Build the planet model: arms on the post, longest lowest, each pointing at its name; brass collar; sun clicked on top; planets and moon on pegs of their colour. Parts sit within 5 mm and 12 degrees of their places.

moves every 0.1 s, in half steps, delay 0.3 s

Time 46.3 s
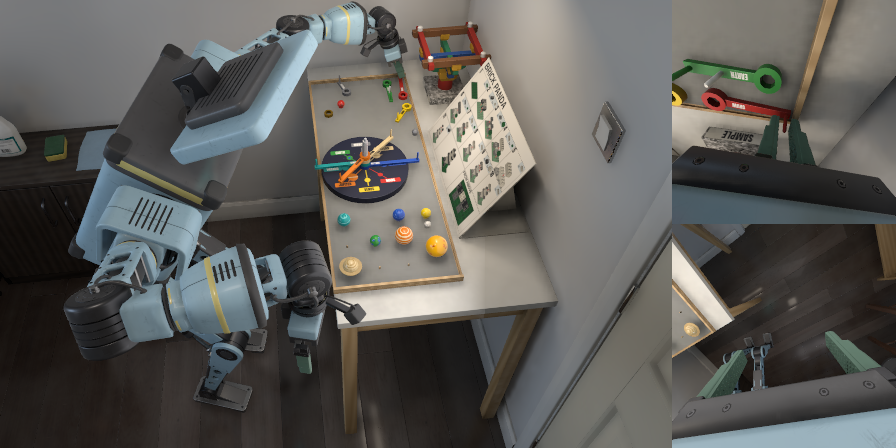C551 R485745388499600500482500402110e410696372 L550815675534594501497500600015e464752637

hold
hold
L500500500500500500497
hold
L500500500500500500497
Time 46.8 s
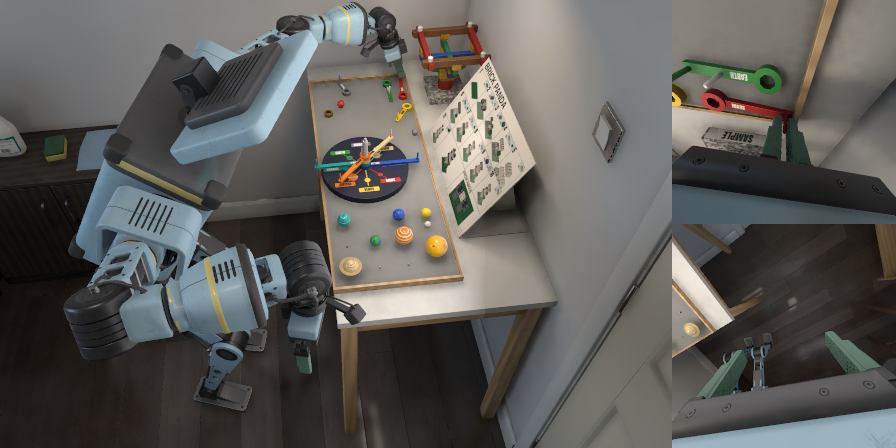C551 R485745388499600500482500402110e410696372 L550815675534594501497500600008e465752637

hold
hold
L500472500500500500504
L500440500
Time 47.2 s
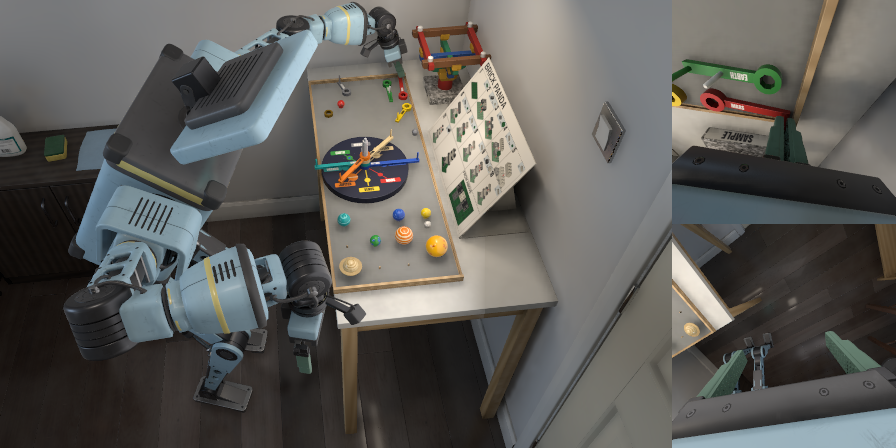C551 R485745388499600500482500402110e410696372 L550815675534594501497500600003e465752637

L500406500
L500386500
L500382500
L500394494500502500500
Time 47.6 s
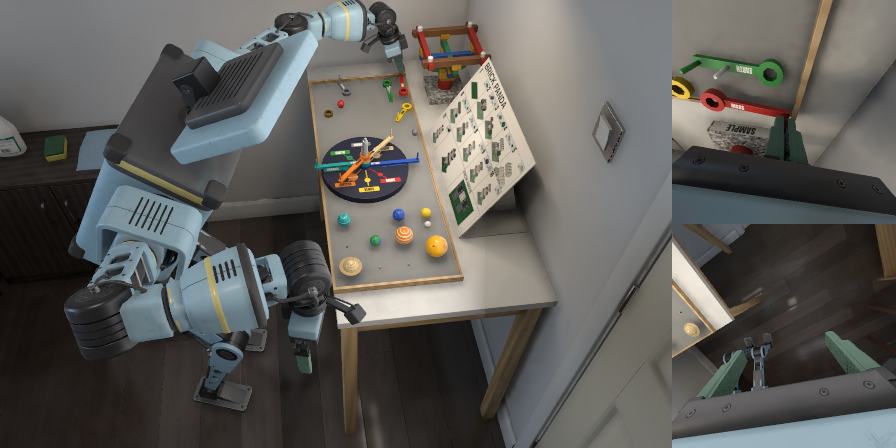C551 R485745388499600500482500402110e410696372 L550809675534594501497500600003e463749638

L497426466500516500500
L494458434500534500500
L491476402500550500500
L488484380500562500500
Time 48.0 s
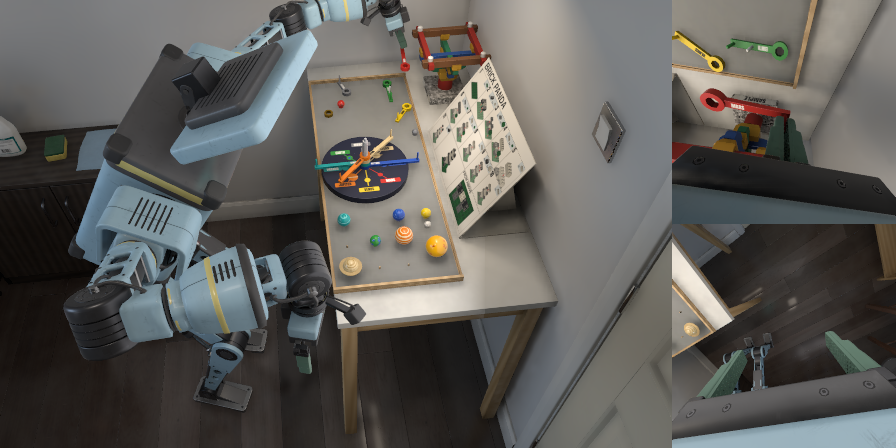C551 R485745388499600500482500402110e410696372 L549784674535594500498500600003e463742639

L486490370498568500500
L486494368498570502500
L484498367498570502500
L484498365498570500500e514498496
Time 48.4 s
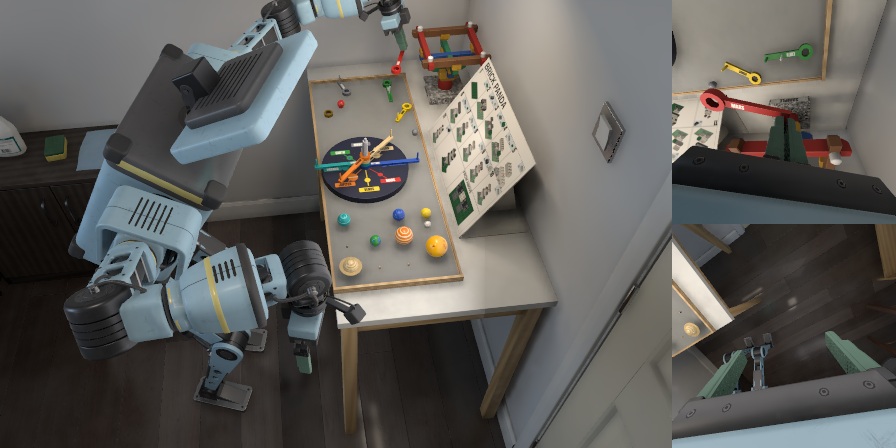C551 R485745388499600500482500402110e410696372 L547777655533594490533499595003e456741642

L484500367498570500500
L482502367500570500500
L482504367500568502500
L482504371498568502500
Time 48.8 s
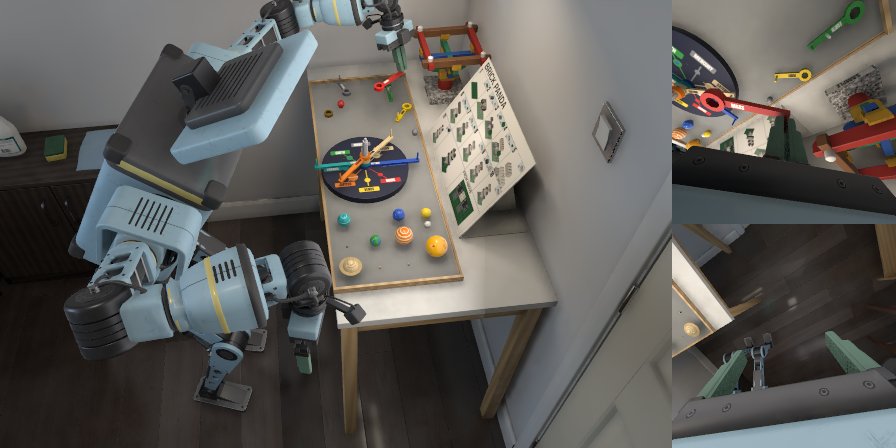C551 R485745388499600500482500402110e410696372 L544776622521594473580499560003e458741641

L482506373498568500500
L482506373500568500500e563508458
L482508373500568502500e568506450
L484510377500566502500
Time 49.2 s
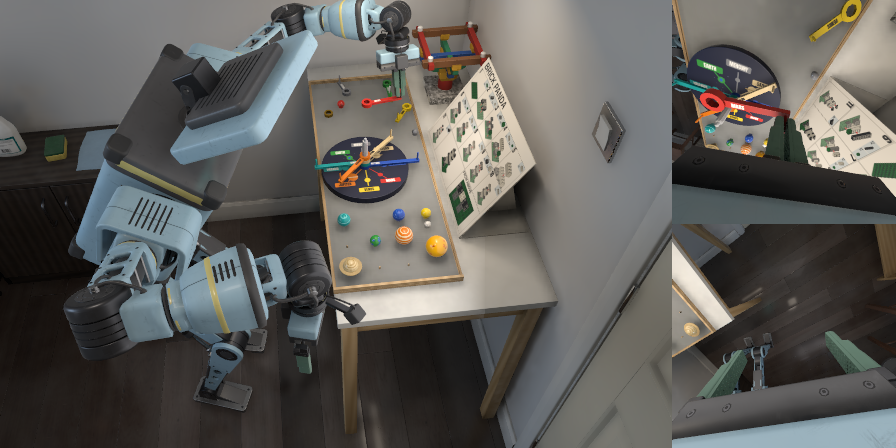C551 R485745388499600500482500402110e410696372 L540776597506594467598500518003e466743637

L483514385500562500500
L485516400498554500500
L488516430498538500500
L493514460500524500500
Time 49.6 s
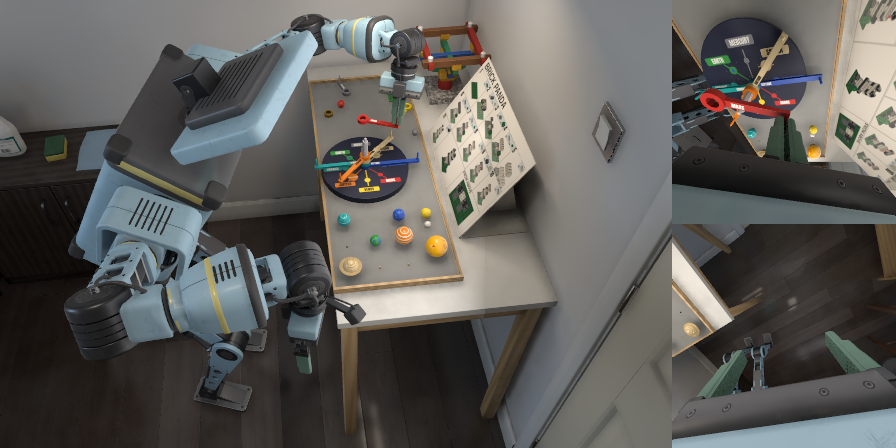C551 R485745388499600500482500402110e410696372 L536779566486594469592501461003e483746623

L499510482500512500500
L500506494
hold
L500502500
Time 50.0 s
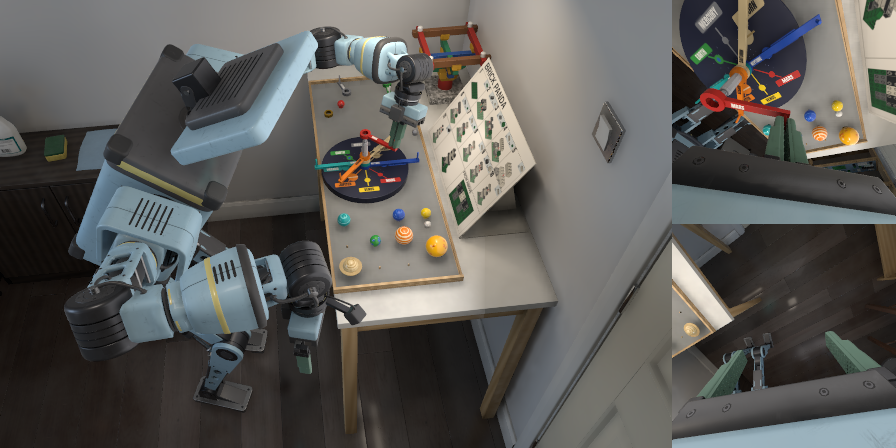C551 R485745388499600500482500402110e410696372 L533782552479594474578500438003e489748616

hold
hold
hold
hold
L498500502
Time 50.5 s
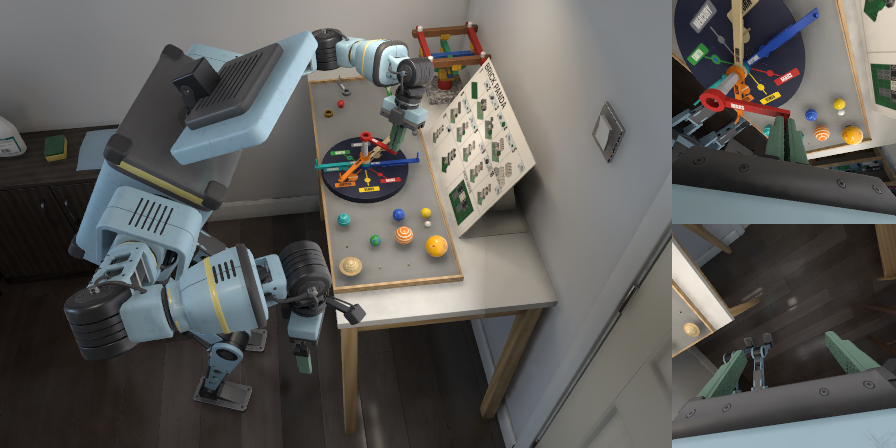C551 R485745388499600500482500402110e410696372 L534782552479594474578500438003e489748616

L496504502
L498508502500502500500
L500510500
L500510500
L500510500
L500510500
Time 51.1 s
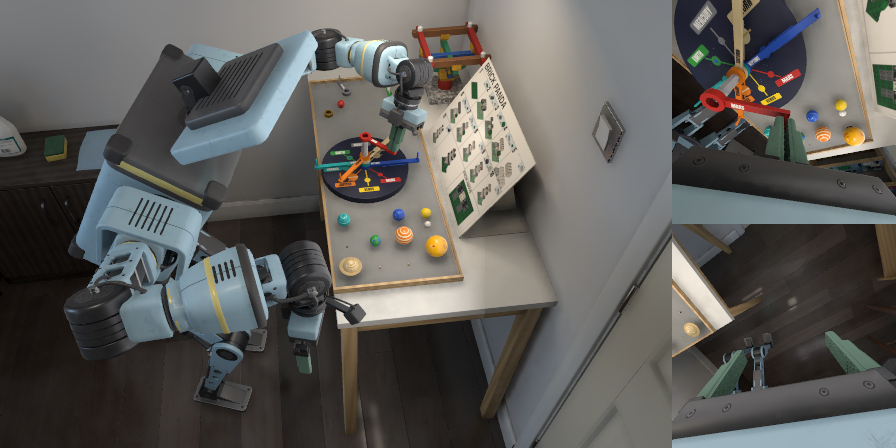C551 R485745388499600500482500402110e410696372 L533784552478594474578500437003e489749616

L498510500
L498510500
L500508500
hold
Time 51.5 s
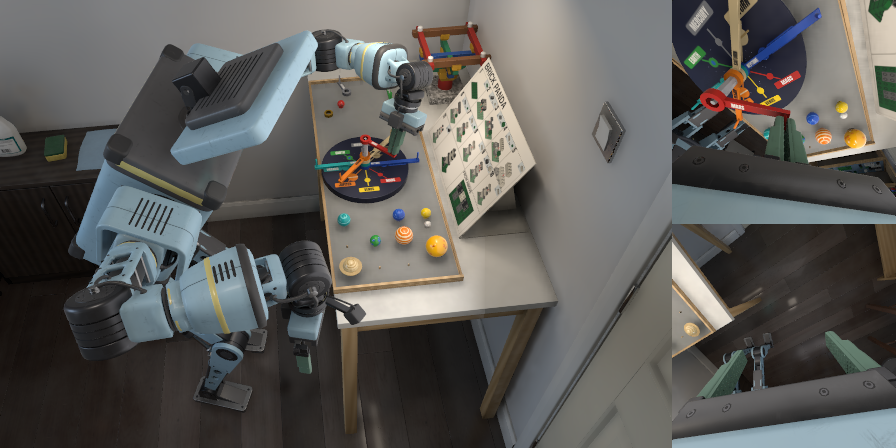C551 R485745388499600500482500402110e410696372 L533786552478594474578500437003e489750617

hold
L500500500
hold
L500510500
L500526500
L500540500
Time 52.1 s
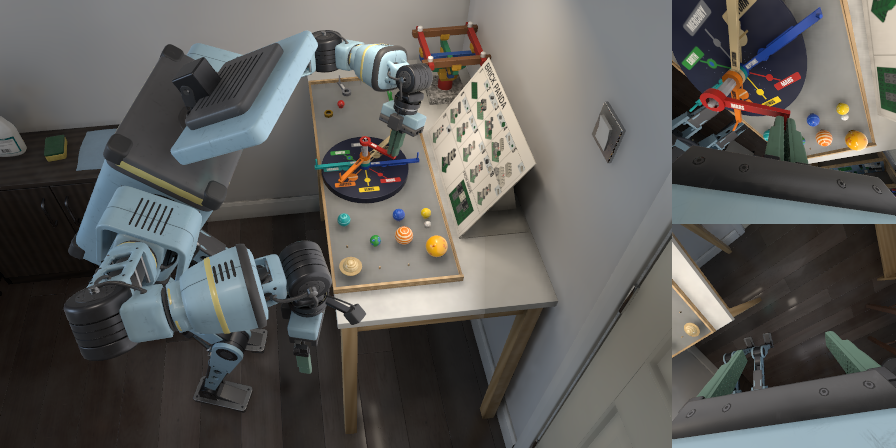C551 R485745388499600500482500402110e410696372 L533787552478594474578500437003e489750617

L500548502
L500544500
L500530500
L500516500500500498517
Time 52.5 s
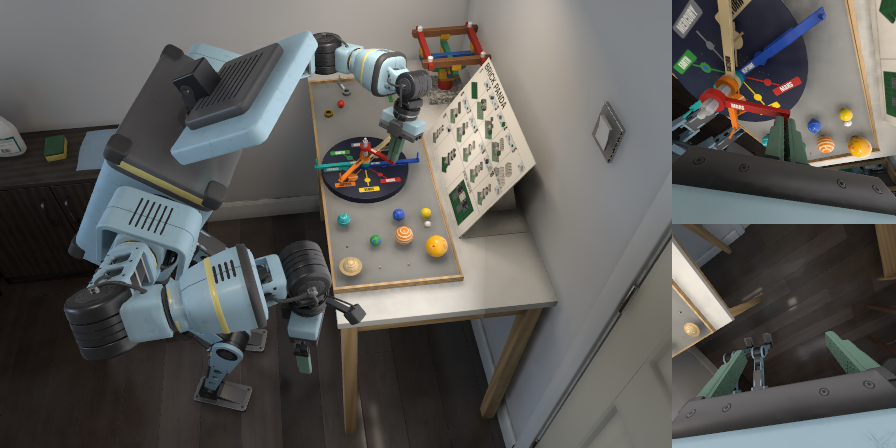C551 R485745388499600500482500402110e410696372 L533794552478594474577500437003e488752617

hold
hold
hold
hold
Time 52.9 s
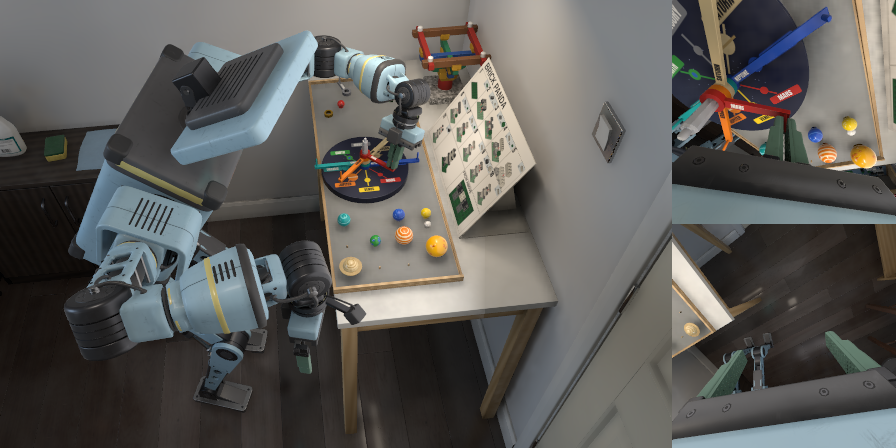C551 R485745388499600500482500402110e410696372 L533799552479594474578500437012e487755617

hold
L500478506500498500500
L502458516502496500500
L503456550504490498500
L506468584506482496500
L507482608508476494500
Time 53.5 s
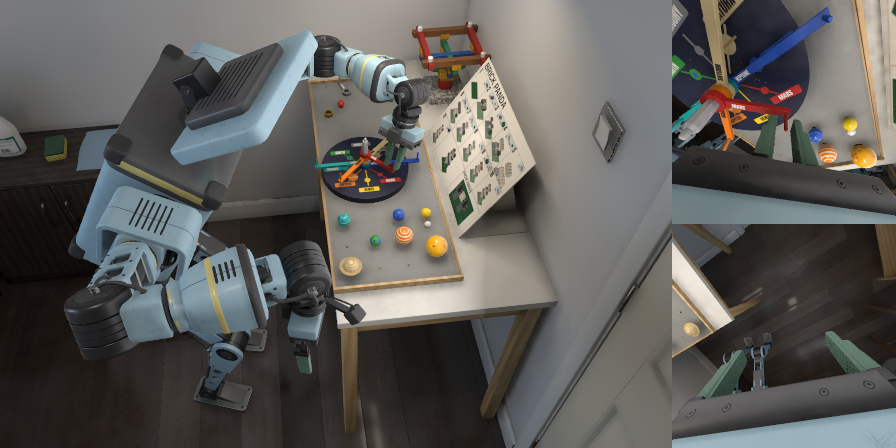C551 R485745388499600500482500402110e410696372 L533798553479594474578500437020e487754618

L507494618510476494500e446478552
L506504622510476494500e445482548
L506510620510474494500e447486542
L506514620510474496500
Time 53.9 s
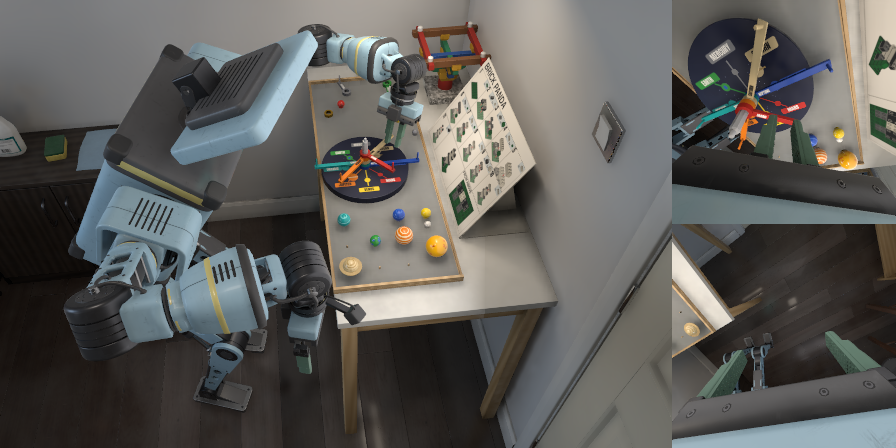C551 R485745388499600500482500402110e410696372 L534790573486596476586500450020e477749629

L506516620512474496500
L506520622512474496500
L504522622512476496500
L504522620512476496500
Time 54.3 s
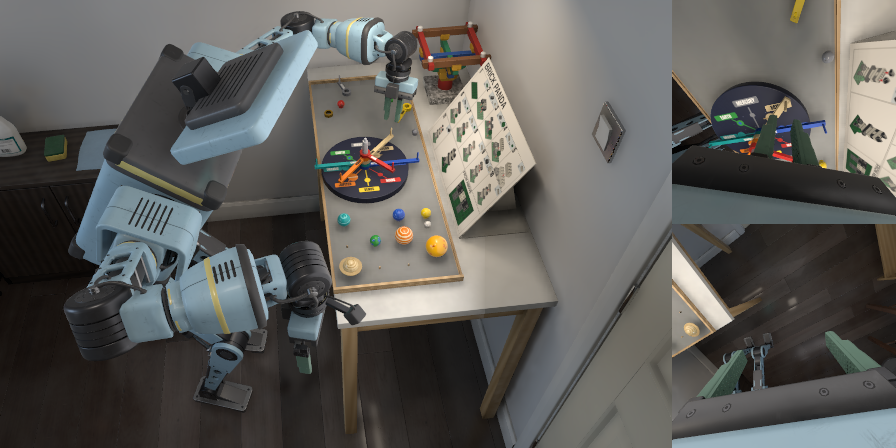C551 R485745388499600500482500402110e410696372 L535792596493598481594500465020e469747635

L505526618512474498500
L505528618512474498500
L505530618512476498500
L503532610510478500500
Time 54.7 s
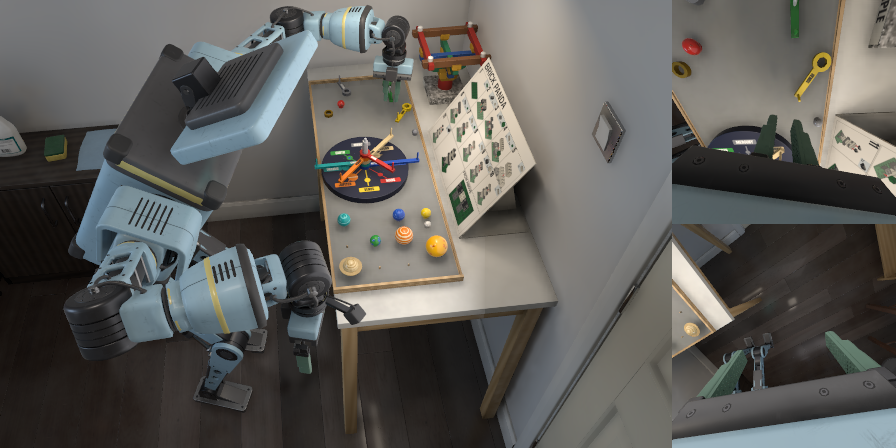C551 R485745388499600500482500402110e410696372 L536798626499599490599500486020e461746640

L503534596510480500500
L504530568508484500500
L503522540504490500500
L501512518
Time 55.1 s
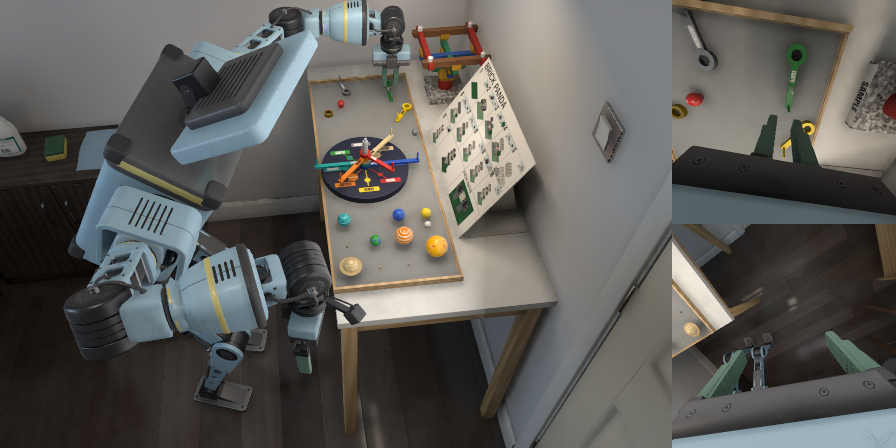C551 R485745388499600500482500402110e410696372 L537803649500600496600500502020e461747640

L502506506
L500504500502500500500
hold
hold
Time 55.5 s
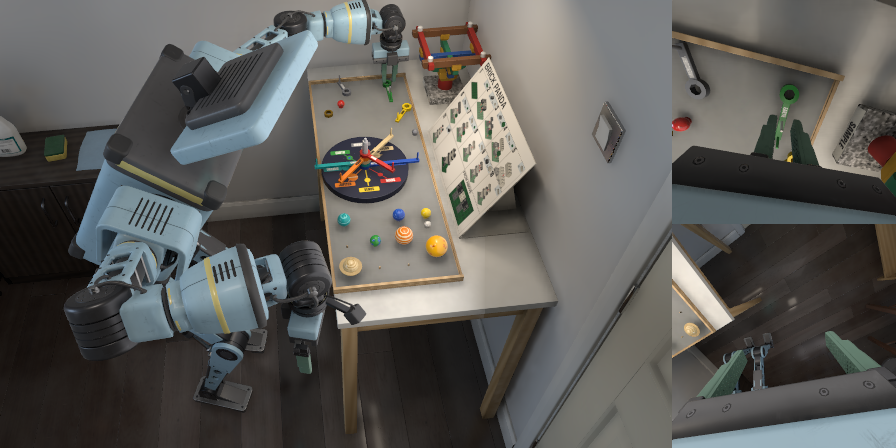C551 R485745388499600500482500402110e410696372 L537808659500600499599500511020e464749638

hold
L500516500
L500532498e502502498
L502540498
L502538500500500498500
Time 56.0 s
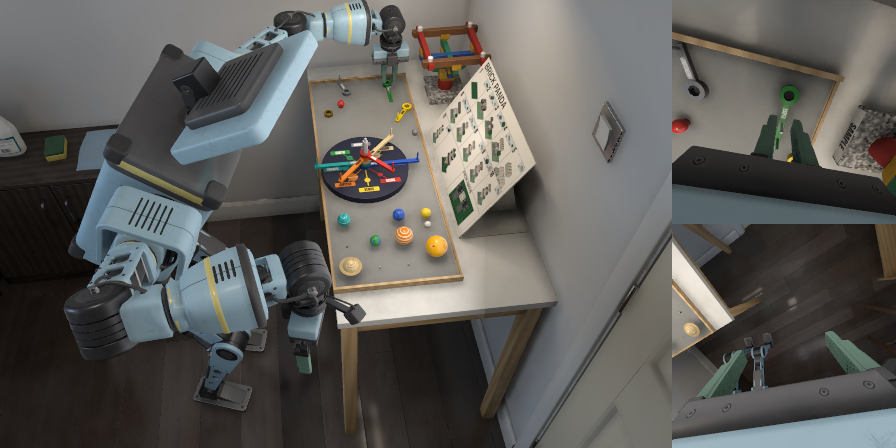C551 R485745388499600500482500402110e410696372 L537809659500600500599500511020e464749638

L500532500
L498520500
hold
hold
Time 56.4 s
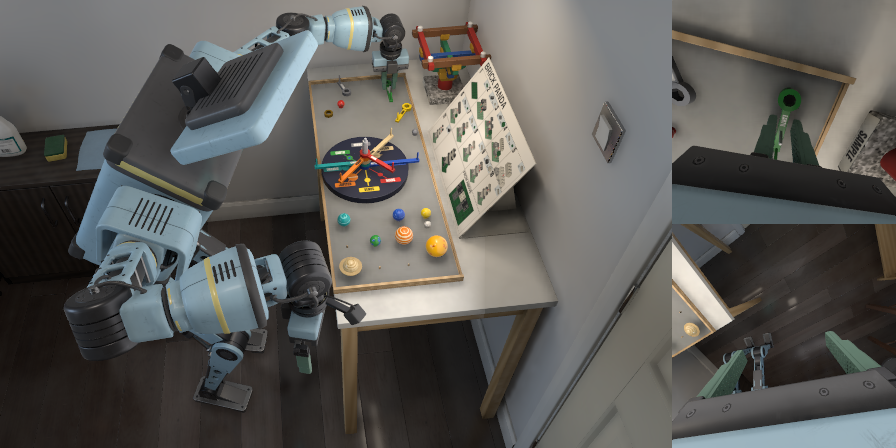C551 R485745388499600500482500402110e410696372 L538818659501600500599499511020e465751637

L500500500500500500493
hold
L500500500500500500494
hold
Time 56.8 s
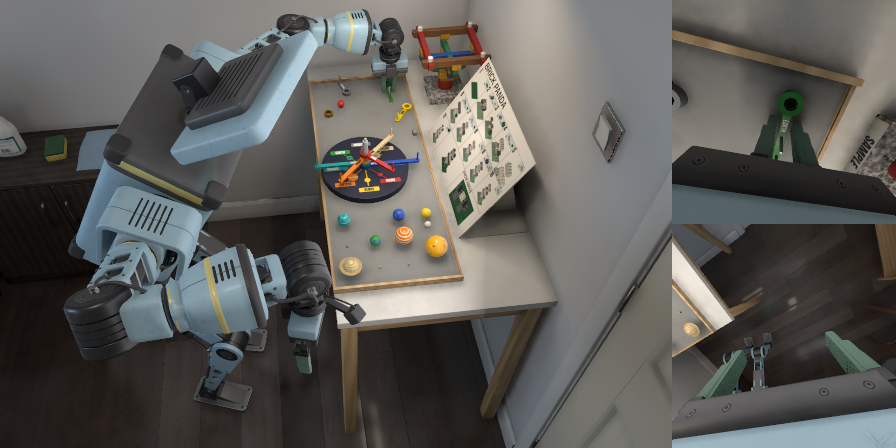C551 R485745388499600500482500402110e410696372 L537819659501600500599499511020e464751637

L500500500500500500496
hold
L500500500500500500496
L500500500500500500504
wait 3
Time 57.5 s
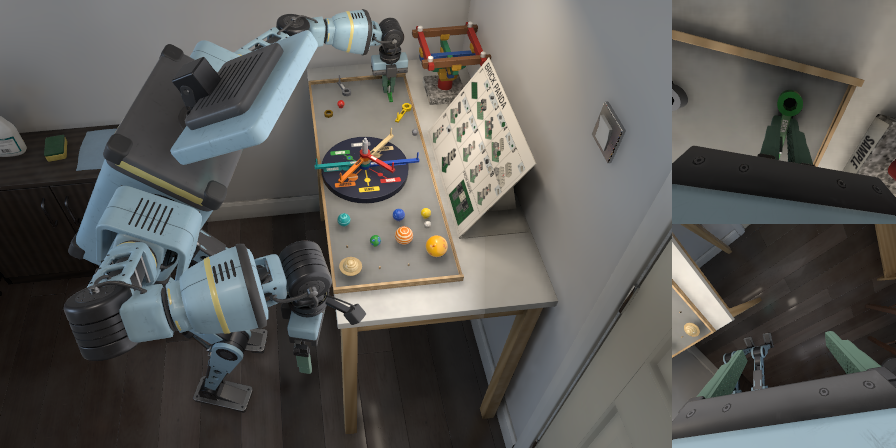C551 R485745388499600500482500402110e410696372 L537819659501600500599499511011e464751637

hold
L500472500
L500440500
L502406500
L502384500
L500382500
L498394496500504502500
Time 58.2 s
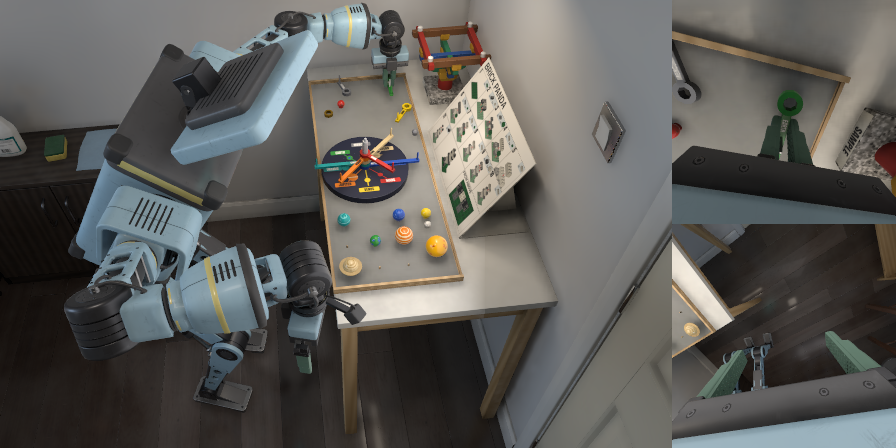C551 R485745388499600500482500402110e410696372 L537810659501600500599499511011e463749638

L491424472500522502500
L484454443500542500500
L472474415500566500500
L465484393500584502500
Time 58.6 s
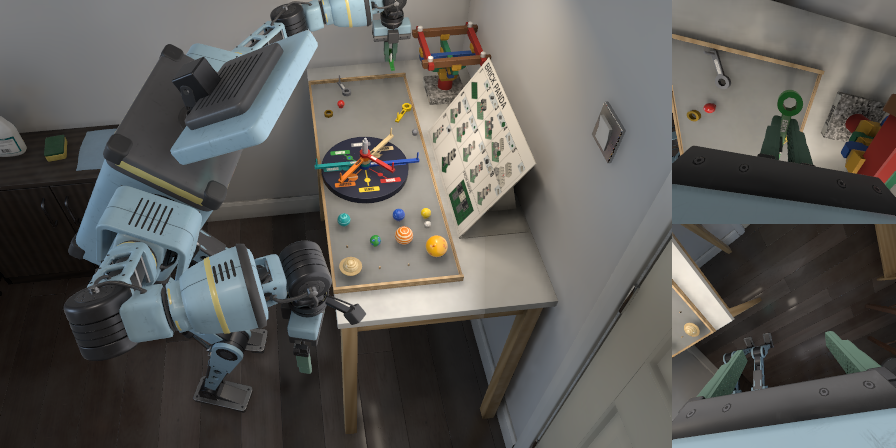C551 R485745388499600500482500402110e410696372 L537786658501600500600499507011e463743639

L461490383500592502500
L460494379498596502500
L460498377498596502500
L460502377498596502500
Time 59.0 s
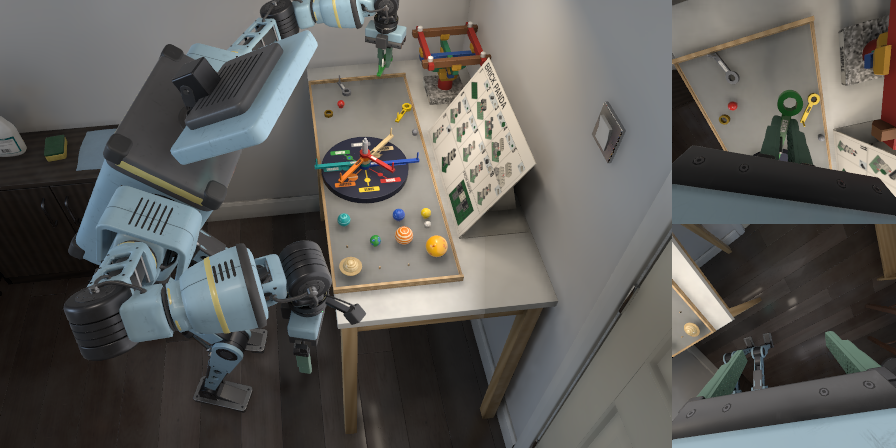C551 R485745388499600500482500402110e410696372 L530780635501600502585500447011e455741643

L460504377498596502500e512500496
L460506377498596502500e524498491
L462510377498594502500e534500485
L462514379498594502500
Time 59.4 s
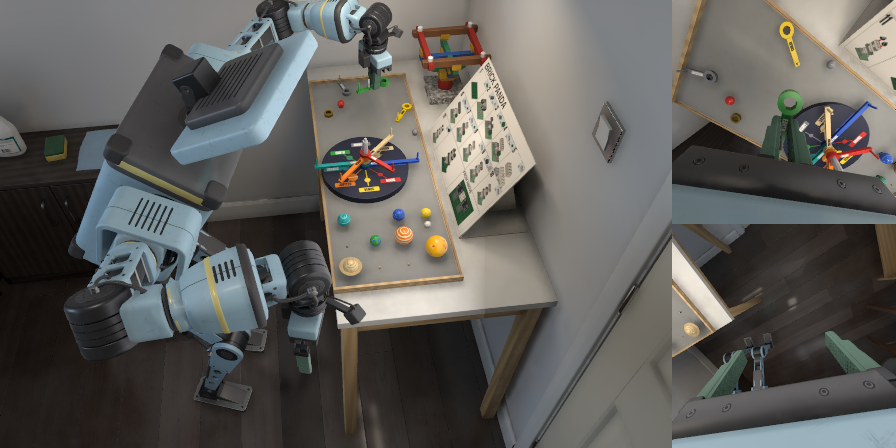C551 R485745388499600500482500402110e410696372 L521780608501600501528501404011e454741643

L465516391498584502500
L469518407498570502500
L480516435498550502500
L487516462498530502500
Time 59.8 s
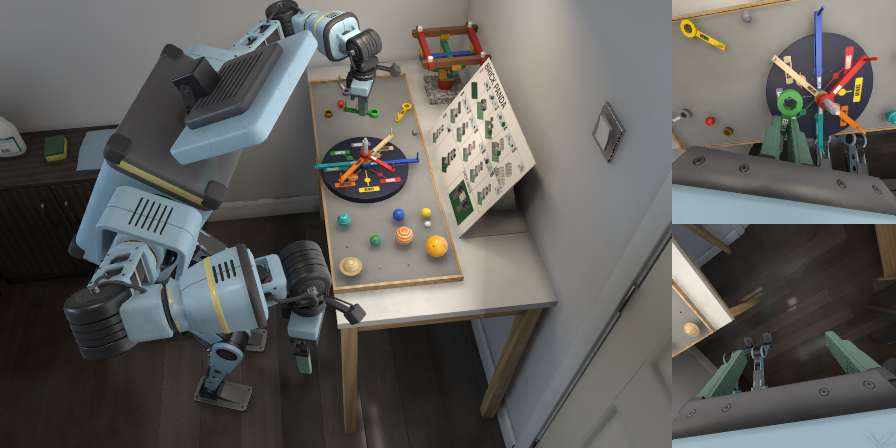C551 R485745388499600500482500402110e410696372 L513782586501600501467501406011e460741641

L495512482498514500500
L498506494
L500502500500500500500
hold
